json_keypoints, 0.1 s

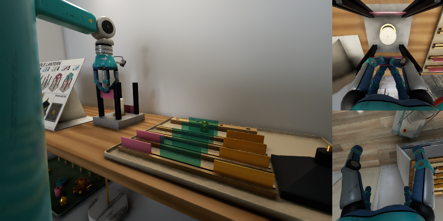R 354 -246 1051, 0 0 -100, 50 86 0, 126, tips 0 -73 123, 72 0 123, 0 72 123, -72 0 123. L 319 660 942, 0 0 -100, 90 -43 0, 3, tips 0 8 122, 8 0 123, 0 -8 123, -8 0 122. Base. Head 51 12. Camera 136 73 985, 61 76 -21, 78 -63 0
{"right": {"points": [353.5, -246.4, 1170.5, 316.8, -309.5, 1050.5, 390.5, -183.3, 1050.6], "thumb": [0.0, -72.6, 123.2], "index": [72.4, 0.0, 123.3], "middle": [0.0, 72.4, 123.3], "ring": [-72.4, 0.0, 123.3]}, "left": {"points": [318.9, 659.6, 1061.7, 329.1, 655.3, 941.7, 308.6, 665.0, 941.8], "thumb": [0.0, 7.9, 122.5], "index": [7.8, 0.0, 122.5], "middle": [0.0, -8.2, 122.6], "ring": [-8.1, 0.0, 122.4]}, "base": [0.0, 0.0, 0.000], "head": [0.895, 0.213]}

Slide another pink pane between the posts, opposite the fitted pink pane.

{"right": {"points": [353.5, -246.4, 1170.6, 316.8, -309.4, 1050.5, 390.5, -183.3, 1050.6]}, "left": {"points": [318.6, 660.3, 1024.5, 327.7, 656.5, 904.5, 309.6, 665.0, 904.5], "thumb": [0.0, -1.8, 117.2], "index": [-7.2, 2.0, 113.5], "middle": [0.0, 6.1, 113.8], "ring": [5.9, 2.0, 114.4]}}
